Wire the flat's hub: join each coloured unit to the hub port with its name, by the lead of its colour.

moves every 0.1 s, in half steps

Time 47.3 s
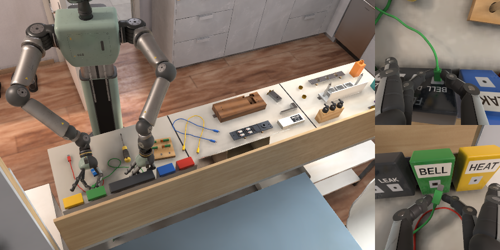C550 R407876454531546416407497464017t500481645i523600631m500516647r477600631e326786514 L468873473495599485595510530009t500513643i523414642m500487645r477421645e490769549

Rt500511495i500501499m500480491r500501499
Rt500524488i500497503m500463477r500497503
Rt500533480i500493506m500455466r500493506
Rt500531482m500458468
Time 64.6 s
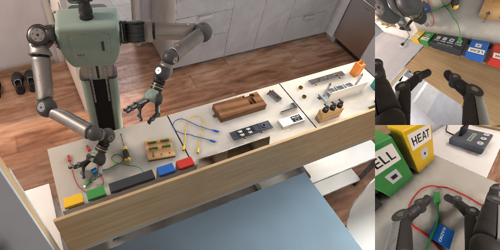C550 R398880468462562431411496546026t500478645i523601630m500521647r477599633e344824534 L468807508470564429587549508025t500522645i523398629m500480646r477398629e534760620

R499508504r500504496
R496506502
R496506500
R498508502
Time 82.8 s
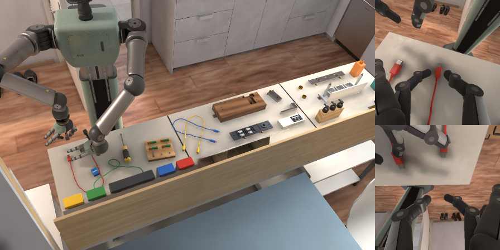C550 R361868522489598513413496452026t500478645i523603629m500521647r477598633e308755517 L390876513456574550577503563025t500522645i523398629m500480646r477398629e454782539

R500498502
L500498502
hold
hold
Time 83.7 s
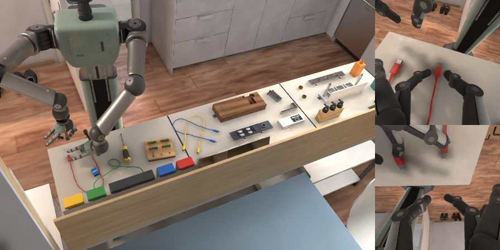C550 R362868522489599513413496452026t500478645i523603629m500521647r477598633e309755517 L390876513456575550577504563025t500522645i523398629m500480646r477398629e455782539

hold
hold
L500500504500502500500
L500504502500506500500
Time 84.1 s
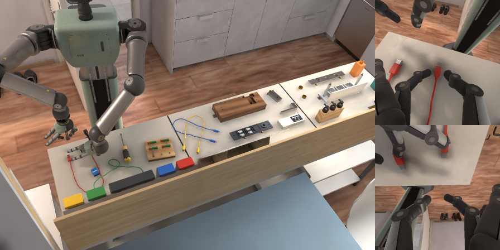C550 R362868522489599513413496452026t500478645i523603629m500521647r477598633e309755517 L390876513456574551578503562025t500522645i523398629m500480646r477398629e454782538

L500506502500508502500
L500506502500508500500
L500508502500508500500
L500508502500510500500
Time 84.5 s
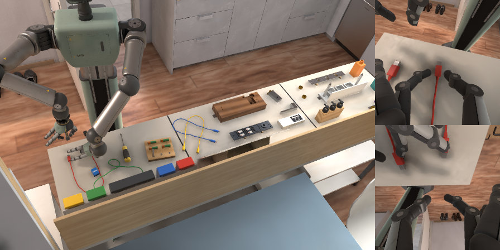C550 R362868522489599513413496452026t500478645i523603629m500521647r477598633e309755517 L390878513459574553581504558025t500522645i523398629m500480646r477398629e448783538

L500506504500508500500
L500506504
L502506504
L502508504
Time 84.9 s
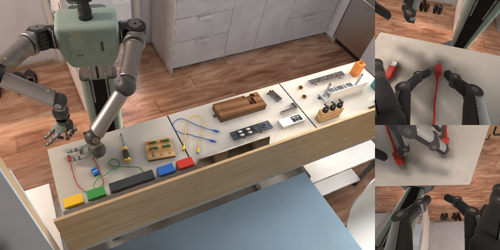C550 R362868522489599513413496452026t500478645i523603629m500521647r477598633e309755517 L390880513461574555583504555025t500522645i523398629m500480646r477398629e444784539

L502508504
L502508504
L500508504
L500508504
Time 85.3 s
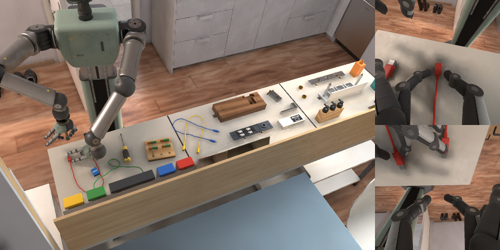C550 R362868522489599513413496452026t500478645i523603629m500521647r477598633e309755517 L390883513461574555583503555025t500522645i523398629m500480646r477398629e442785539

L502508504
L502508504
L501508506
L501508506
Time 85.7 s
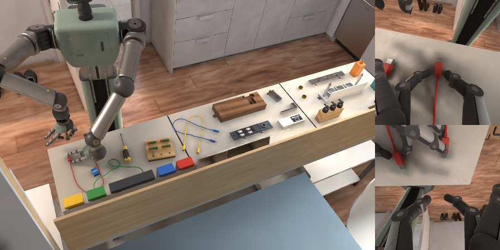C550 R362867522489599513413496452026t500478645i523603629m500521647r477598633e309755517 L390884513461574555583503555025t500522645i523398629m500480646r477398629e441787539

L502498504
L500496504
hold
hold
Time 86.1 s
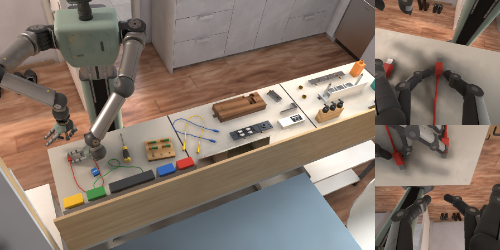C550 R362868522489599513413497452026t500478645i523603629m500521647r477598633e309755517 L390884513461574555583503555025t500522645i523398629m500480646r477398629e441787539

hold
hold
hold
L502500504t500498500m500501500
Lt500495500m500505500
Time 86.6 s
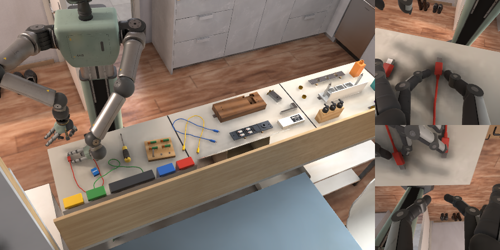C550 R362868522489599513413496452026t500478645i523603629m500521647r477598633e309755517 L390884513461574555583503555024t500522645i523398629m500480646r477398629e441787539

hold
Lt500495500m500505500
Lt500495500m500505500
Lt500495500m500505500
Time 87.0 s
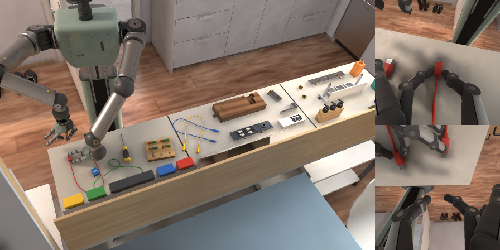C550 R362868522489599513413496452026t500478645i523603629m500521647r477598633e309755517 L390884513461574555583503555014t500517645i523398629m500486647r477398629e441787539

Lt500497500m500502500
Lt500496498i500501501m500506497r500501501
Lt500493497i500506505m500512495r500506505
Lt500490495m500516492
Lt500491496i500506505m500514494r500506505
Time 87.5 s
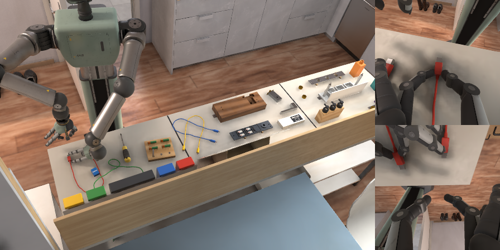C550 R362868522489599513413496452026t500478645i523603629m500521647r477598633e309755517 L390884513461574555583503555011t500516645i523402633m500487646r477402633e441787539

Lt500492497i500506505m500511495r500506505
Lt500496499i500507505m500506498r500507505
Li500507505r500507505
Lt500495498m500508497r500507504
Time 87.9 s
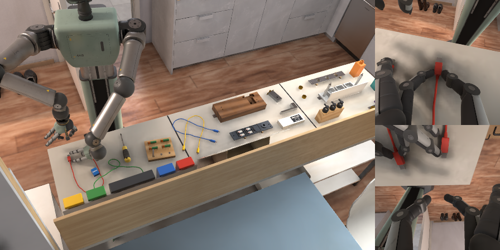C550 R362868522489599513413496452026t500478645i523603629m500521647r477598633e309755517 L390884513461574554583504555012t500516645i523409638m500487646r477407637e441787539

L503496506t500491497i500504502m500513495r500506504
R502490500 L509488507t500483492i500501501m500525487
R503484496 L520480512502500500500t500474486i500502501m500538476r500506504
R508490487 L551474522504496503500t500471483i500503502m500541471r500505503
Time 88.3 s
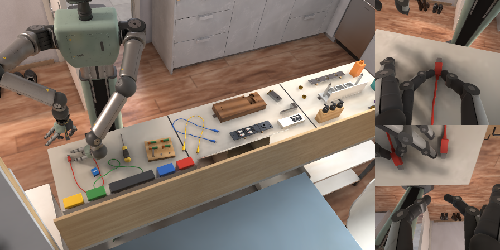C550 R362866522489599513413497452026t500478645i523603629m500521647r477598633e309754517 L392882513461574555583504555010t500515644i523412640m500488646r477412640e445785539

R511502478498500500500 L583474532511490507500t500477488m500534479r500506503
R514516470 L602480540522482511500t500483492i500505502m500526486r500506503
R515524460498498500500 L607484547526478515500t500481491i500503501m500530483r500505503
R516528452 L589478551t500478489i500502501m500534479r500504502
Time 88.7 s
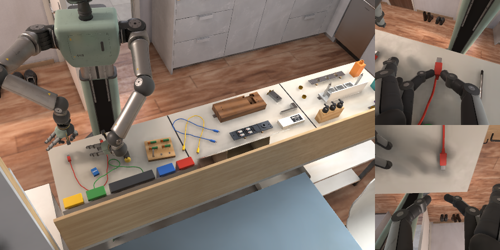C550 R364869514489599512413496451026t500478645i523603629m500521647r477598633e312756516 L412877521449563558576502565009t500515644i523418643m500487646r477419644e468784541

R515526446 L559468553500502500500t500475486i500504502m500538475
R511518446500500500500 L508464545485516490500t500478489m500534479r500501500
R508510449502502500500 L468470532474524483500m500533480r500501500
R503508459 L458492519478520487500m500534479r500502500
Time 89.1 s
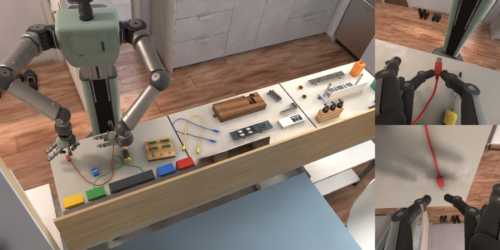C550 R367874502489598513413496451026t500478645i523603629m500521647r477598633e318760514 L417871530457571556581503558009t500514644i523421645m500488646r477421645e482777545

R499512474 L467516508t500483492i500502501m500527485r500503501
R498516486 L484518504t500486494m500523489
R501516496 L496508500i500501500r500500501
R502508502 Lr500499500e492494497
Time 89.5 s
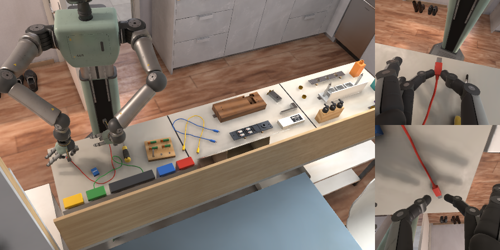C550 R367877498489598513413497452026t500478645i523603629m500521647r477598633e320762514 L412874530461574555584503555010t500515644i523423646m500487646r477424646e479778544

L500498504
R500498504500500500500
hold
L500498502
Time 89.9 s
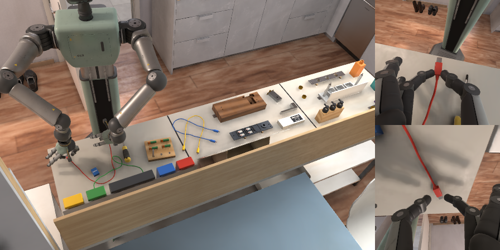C550 R367877498489598513413497452026t500478645i523603629m500521647r477598633e321762514 L412874531461574555584504555010t500515644i523423645m500487646r477423646e479777544

hold
L500498502
R498498502
L498498502
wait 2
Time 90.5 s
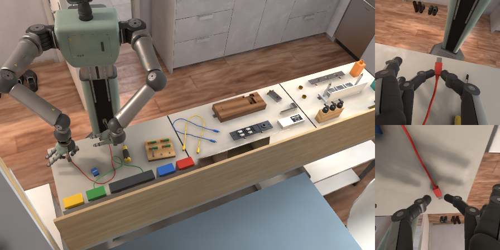C550 R367877498489598513413497451026t500478645i523603629m500521647r477598633e320762514 L412874530461574555584504555010t500515644i523423645m500487646r477423646e479777544

hold
R500496502500488500500
R502494502500474500500
R502494502500460500500
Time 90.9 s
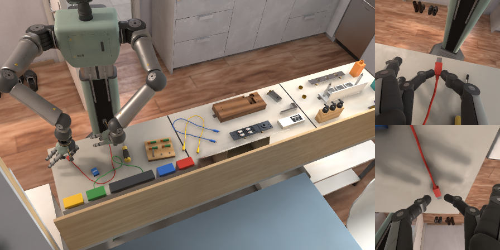C550 R367877498487598512420497440026t500478645i523603629m500521647r477598633e321761514 L412874530461574555584504555010t500515644i523423645m500487646r477423646e479777544

R502496502500450500500e526484499
R502500504500456500500
R502504504500470502500
R500504502500486500500 L500500502
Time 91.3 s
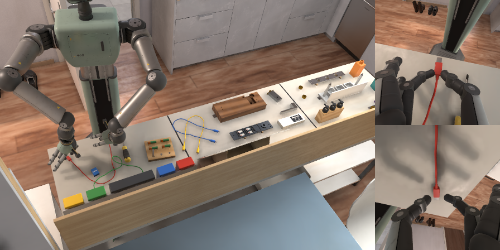C550 R368877498484598508440497420026t500478645i523603629m500521647r477598633e326759513 L412874530461574555584504555010t500515644i523423645m500487646r477423646e479777544

hold
hold
hold
R500500502
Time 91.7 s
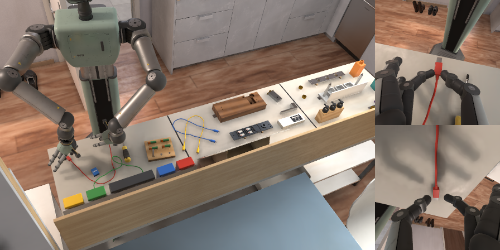C550 R367878498484598508440497420026t500478645i523603629m500521647r477598633e325759513 L412874530461574555584504555010t500515644i523423645m500487646r477423646e479777544

R500504502498500500500
R500508502
R500510502
R500508502
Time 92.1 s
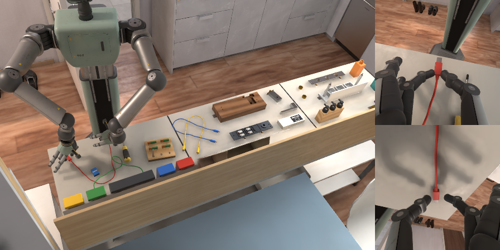C550 R368879497484598507440496420026t500478645i523603629m500521647r477598633e326760513 L412874530461574555584504555010t500515644i523423645m500487646r477423646e479777544

R500508504
R500510504
R498510502
R500508502
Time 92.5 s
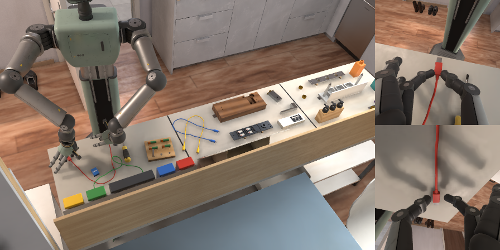C550 R367882498484598507440496420026t500478645i523603629m500521647r477598633e327762513 L412874530461574555584504555010t500515644i523423645m500487646r477423646e479777544

R500508502
R500508502
R500508502
R500508502
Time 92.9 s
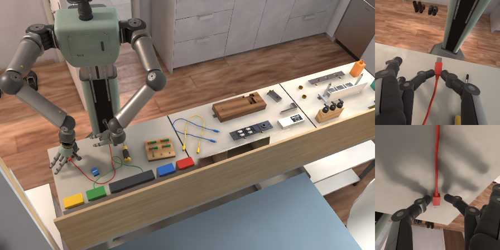C550 R368884497484598507440496420026t500478645i523603629m500521647r477598633e327763513 L412874530461574555584504555010t500515644i523423645m500487646r477423646e479777544

R500508502
R500508502
R500498502
hold
